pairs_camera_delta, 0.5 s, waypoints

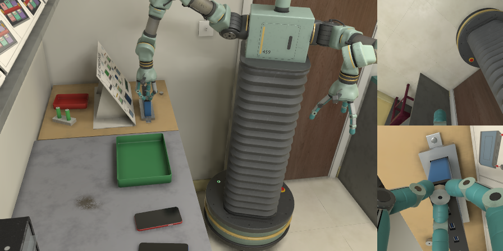R -191 -135 1689, -3 84 54, -82 -33 46, 16, tips 0 -16 147, 14 7 146, -14 9 146. L 525 -25 1303, -3 84 55, -99 -11 11, 142, tips 0 82 147, 71 -41 147, -71 -41 147. Base. Camera 929, 3 -84 -54

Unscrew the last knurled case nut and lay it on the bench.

R: position x=+0 y=+0 z=+1 rotation rx=-1.9 ry=+52.0 rz=+33.5 grip=+12 thumb thumb_x=+0 thumb_y=-8 thumb_z=+0 index index_x=+6 index_y=+5 index_z=+0 middle middle_x=-5 middle_y=+3 middle_z=+0 | L: position x=+0 y=+0 z=+0 rotation rx=-0.1 ry=+0.0 rz=+0.0 | base forward=+0 left=+0 turn_left=+0.0
